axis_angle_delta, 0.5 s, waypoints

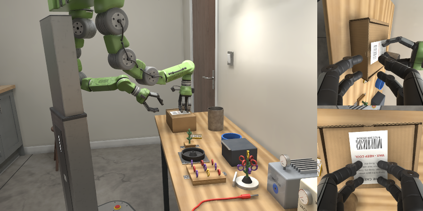R 536 -122 908, -10 5 -99, 44 90 0, 28, tips 19 -22 147, 18 22 146, -18 22 146, -18 -22 146. L 396 -56 943, 71 -34 -61, 56 -26 79, 29, tips 19 23 147, 18 -23 146, -18 -23 147, -18 23 147. Base. Camera -411 -1288 1315, 53 81 -24, 83 -56 -5

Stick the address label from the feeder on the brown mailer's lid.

right position: -0.4 0.1 0.4; rotation: 0.18 0.71 0.68 0.7; gripper: 2.8; index: 0.0 -0.1 0.0; middle: 0.0 0.2 0.2; ring: 0.0 0.1 0.1
left position: 0.3 -0.1 -0.2; rotation: 0.30 0.95 -0.07 0.1; thumb: 0.0 0.0 0.0; index: 0.0 0.0 0.0; middle: 0.0 0.0 0.0; ring: 0.0 0.0 0.0
base: 0.0 0.0 0.0
